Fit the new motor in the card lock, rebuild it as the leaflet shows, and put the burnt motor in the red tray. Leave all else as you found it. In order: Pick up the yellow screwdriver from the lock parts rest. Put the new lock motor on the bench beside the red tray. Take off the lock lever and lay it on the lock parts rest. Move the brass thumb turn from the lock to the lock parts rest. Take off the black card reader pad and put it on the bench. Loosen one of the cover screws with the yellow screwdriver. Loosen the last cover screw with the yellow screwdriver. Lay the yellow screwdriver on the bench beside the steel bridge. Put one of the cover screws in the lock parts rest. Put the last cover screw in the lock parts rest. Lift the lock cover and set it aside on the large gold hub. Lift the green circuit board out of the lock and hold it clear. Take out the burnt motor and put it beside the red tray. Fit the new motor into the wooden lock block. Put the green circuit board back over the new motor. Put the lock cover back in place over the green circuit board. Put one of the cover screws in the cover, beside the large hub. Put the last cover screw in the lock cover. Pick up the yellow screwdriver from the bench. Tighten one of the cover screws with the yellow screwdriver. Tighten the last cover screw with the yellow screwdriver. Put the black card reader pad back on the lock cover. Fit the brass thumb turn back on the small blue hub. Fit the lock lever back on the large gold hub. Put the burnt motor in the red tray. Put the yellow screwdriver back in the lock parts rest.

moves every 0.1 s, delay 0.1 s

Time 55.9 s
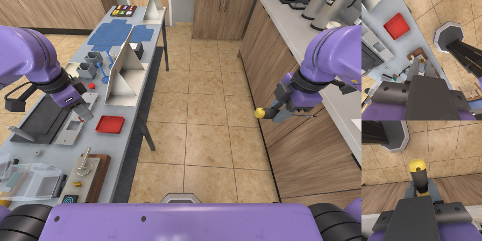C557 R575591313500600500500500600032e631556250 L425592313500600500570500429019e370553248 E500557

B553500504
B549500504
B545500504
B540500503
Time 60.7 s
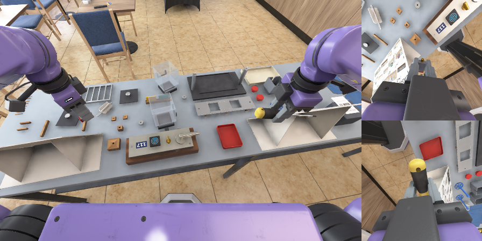C557 R575591313500600501500499600032e631556254 L425591313500600500570500429019e370553252 E500557

L501501500500501500500
L509504500500505500500
L519509500500510500500
L535516499500519500500
L549523499500527500500
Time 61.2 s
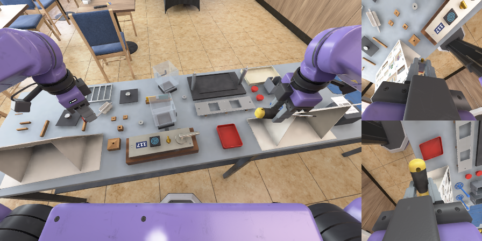C557 R575591313500600501500499600032e631556254 L430594313500600500563500423019e371550255 E500557

L560528499500533500500
L565531500500536499500e526483546
L568532499501538499500e531488551
L569533499501538498500e537493554
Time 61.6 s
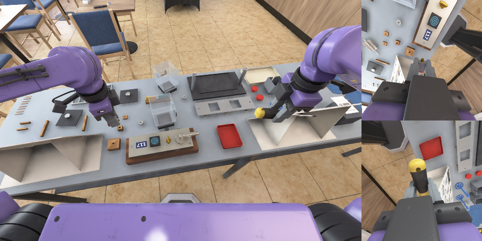C557 R575591313501600501500499600032e631556254 L446602313499600499536500407019e376545264 E500557

L570533498501539498500e542497555
L570533499500539498500e547502555
L570533498500539498500e551508553
L570533499500538499500e556514551
